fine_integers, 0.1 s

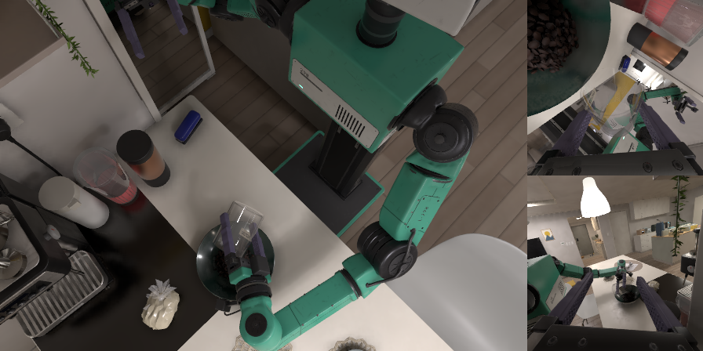R 316 -272 383, 36 93 -10, 88 -37 -29, 80. L 415 25 123, -49 -81 -32, 43 -54 72, 75. Camera 498 192 970, -22 -24 -95, -72 69 0
31564,-27157,38329,-16397,-7964,-12089,8000,41491,2475,12293,19803,1586,-8280,7523

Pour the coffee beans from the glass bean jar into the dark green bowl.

31536,-27181,38331,-16400,-7975,-12098,8000,41314,1501,12536,20756,500,-6972,6516
